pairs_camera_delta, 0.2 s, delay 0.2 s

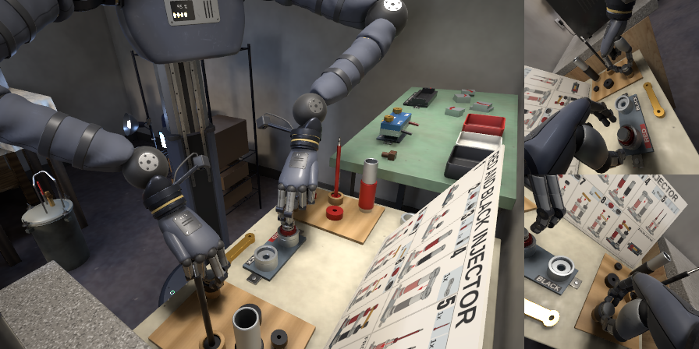R -96 182 554, 6 88 47, 76 27 -59, 21, tips 15 29 124, 24 64 125, 6 66 125, -10 40 62, -21 39 56. L 63 81 664, 5 88 47, 33 -46 82, 47, tips 15 -16 124, 24 -78 125, 6 -79 125, -10 -40 62, -22 -40 55. Base. Camera 475, -6 -88 -47

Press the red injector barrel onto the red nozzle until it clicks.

R: position x=+5 y=-27 z=-8 rotation rx=-0.1 ry=-2.6 rz=-1.4 grip=-15 thumb thumb_x=+1 thumb_y=+12 thumb_z=-3 index index_x=-1 index_y=-5 index_z=-1 middle middle_x=+0 middle_y=-8 middle_z=-2 ring ring_x=+0 ring_y=+0 ring_z=-4 little little_x=+0 little_y=+0 little_z=-3 | L: position x=+72 y=-57 z=+13 rotation rx=-1.0 ry=-14.4 rz=-7.7 grip=+1 thumb thumb_x=+0 thumb_y=+1 thumb_z=+0 index index_x=+0 index_y=+0 index_z=+0 middle middle_x=+0 middle_y=+0 middle_z=+0 ring ring_x=+0 ring_y=+0 ring_z=+3 little little_x=+0 little_y=+0 little_z=+2 | base forward=+0 left=+0 turn_left=+0.0
